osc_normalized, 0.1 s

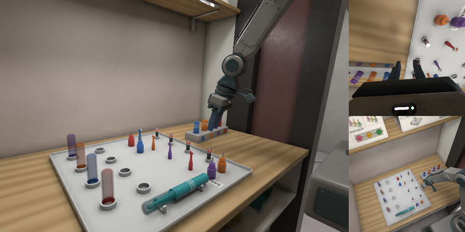R 499 85 113, 26 5 -96, -23 97 -1, 33. Base. Camera 102 627 284, 73 -65 -21, -66 -75 3

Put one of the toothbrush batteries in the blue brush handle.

[-0.067, 0.090, -0.017, -0.002, 0.033, 0.066, 0.40, 0.000, 0.000, 0.000]
